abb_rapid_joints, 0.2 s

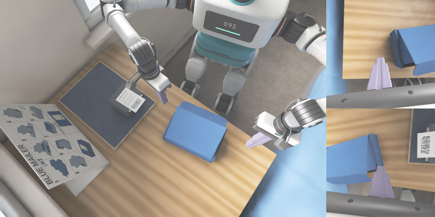R joints 108 40 -89 93 -69 87 -101, 490 -128 180, 7 27 -96, -40 -88 -27, 0. L joints 99 53 -80 98 -83 89 -137, 516 234 160, 22 -20 -96, -7 -98 19, 0. Torso joints 239. Base. Camera 778 39 932, -31 -19 -93, -42 91 -5
T_ROB_R: MoveAbsJ [108.3,39.9,-89.1,92.9,-69.3,86.8,-100.9], vmax, fine, tool0;
T_ROB_R: g_MoveTo 0.0;
T_ROB_L: MoveAbsJ [99.1,53.3,-79.8,97.9,-83.1,89.5,-136.6], vmax, fine, tool0;
T_ROB_L: g_MoveTo 0.0;
Set_torso [239.1];
Set_base [0.0,0.0,0.0];

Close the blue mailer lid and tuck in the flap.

T_ROB_R: MoveAbsJ [111.2,37.9,-89.4,91.8,-68.2,89.5,-90.8], vmax, fine, tool0;
T_ROB_R: g_MoveTo 40.0;
T_ROB_L: MoveAbsJ [99.5,53.5,-79.8,98.4,-83.9,89.8,-136.9], vmax, fine, tool0;
Set_base [0.0,0.1,0.0];
